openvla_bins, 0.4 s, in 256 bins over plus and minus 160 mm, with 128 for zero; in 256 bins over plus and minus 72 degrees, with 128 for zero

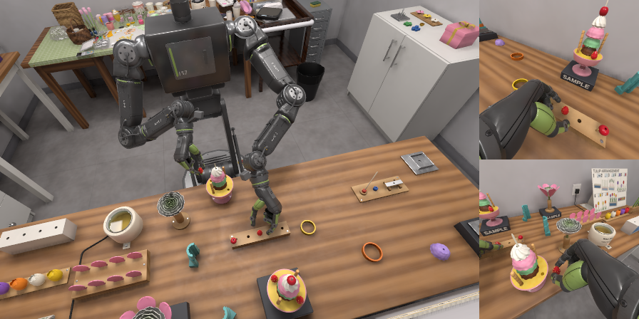R -147 37 869, 52 73 45, -53 69 -50, 6, tips 15 32 124, 16 60 125, 7 45 63, -10 42 56, -22 42 51. L 73 227 799, -31 92 24, -86 -38 34, 26, tips 15 -18 124, 15 -75 126, 6 -44 74, -10 -40 66, -21 -40 59. Base. Camera 820, -6 -62 -79

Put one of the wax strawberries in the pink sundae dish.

133 131 132 128 128 128 0 128 128 128 128 128 128 128 128 128 128 128 128 128 128 128 128 128 128 128 128 128 70 128 128 128 128 128 128 128 128 128 128 128 128 128 128 128 128 128 128
